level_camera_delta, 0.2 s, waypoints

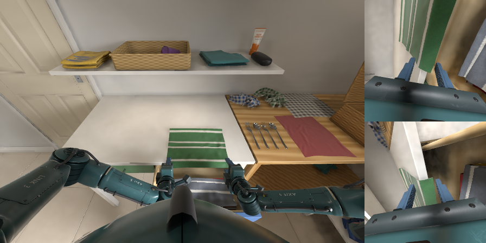R 219 585 312, 0 50 87, 1 87 -50, 50. L -64 584 315, -2 49 87, 1 87 -49, 50. Base. Head 0 43. Camera 1403, 0 68 73, 100 0 0

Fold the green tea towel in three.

R500501506 L500500507500500500500 B500500500 E501499
